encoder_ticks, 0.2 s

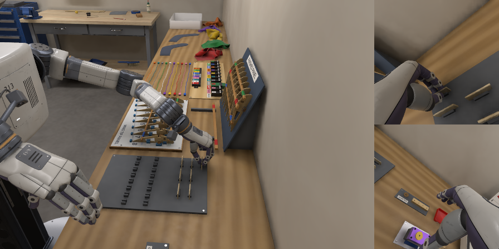R joints 79 88 -50 120 -96 84 -148, 450 -396 263, 0 -1 -100, 100 0 0, 96, tips 15 -12 123, 21 106 124, 4 106 125, -13 107 122, -28 104 102. L joints 69 15 -73 74 34 -72 60, 696 30 22, 5 -1 -100, -100 -1 -5, 0, tips 15 -41 124, 24 -54 126, 6 -54 125, -10 -40 63, -21 -40 57. Torso joints 667. Base. Camera 691 -707 646, -6 84 -54, 100 7 1
2951,3044,1478,3418,957,3007,368,96,15,-12,123,21,106,124,4,106,125,-13,107,122,-28,104,102,2831,2222,1216,2892,2432,1230,2726,0,15,-41,124,24,-54,126,6,-54,125,-10,-40,63,-21,-40,57,667,0,0,2048

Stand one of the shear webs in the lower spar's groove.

2951,3044,1478,3419,957,3007,368,96,15,-12,123,21,106,124,4,106,125,-13,107,122,-28,104,102,2831,2222,1216,2893,2432,1229,2726,0,16,-54,119,22,-45,123,6,-48,122,-10,-40,61,-20,-40,55,667,0,0,2048
